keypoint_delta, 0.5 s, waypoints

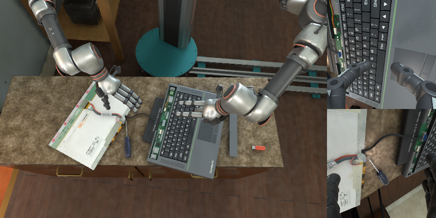R -170 823 341, 36 84 -41, 88 -46 -15, 126, tips 0 -76 145, 23 74 147, 0 74 146, -23 74 146. L 142 828 291, -33 94 7, 91 34 -24, 28, tips 0 24 145, 23 -102 130, 0 -22 147, -23 -103 129. Base. Camera 1568, -1 93 37, 100 1 0

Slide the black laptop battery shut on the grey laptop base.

R594524493521483448517468498t500500500i500500500m500500500r500500500 L616524495463492512463472512t500500500i500499500m500500500r500500500 B500500500
